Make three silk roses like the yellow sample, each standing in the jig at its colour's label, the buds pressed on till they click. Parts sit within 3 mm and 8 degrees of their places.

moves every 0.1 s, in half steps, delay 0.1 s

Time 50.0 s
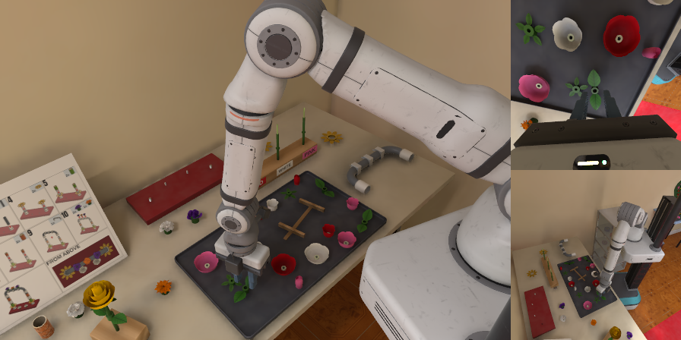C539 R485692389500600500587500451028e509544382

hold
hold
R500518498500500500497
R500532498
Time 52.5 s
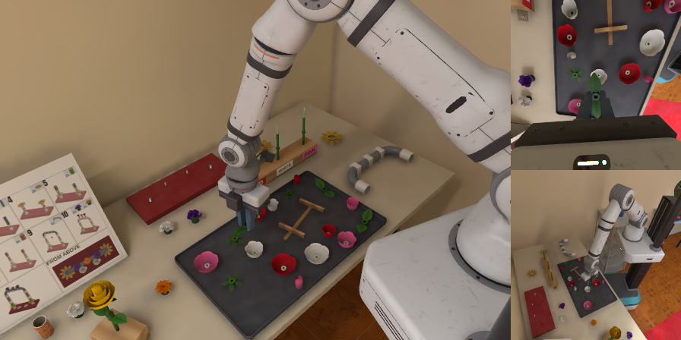C539 R487671420500600500579500439014e526530397

R508456605500512500500
R510456605500512498500
R510456603502510498500
R510456603502510500500
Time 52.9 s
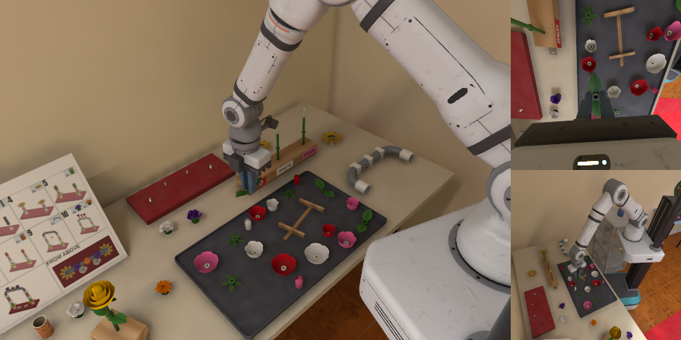C539 R489663439500600499575500433014e532529404

R510458605500512500500
R510460605500512500500
R510468607500512500500
R510476605502510500500
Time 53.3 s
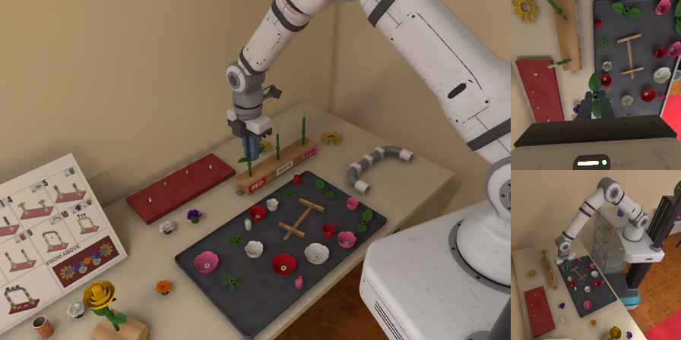C539 R491654461500600499569500428014e537530412

R509490589502508500500
R507500569502506500500
R503502536
R501500514
